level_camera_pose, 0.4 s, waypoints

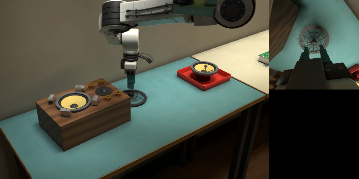R -12 765 1336, 0 100 0, 11 0 99, 38. Base. Camera 1650, 0 51 86, 100 0 0
R497691584500600500511500599038 B500500500

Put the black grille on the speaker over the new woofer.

R497702584500600500511500599038
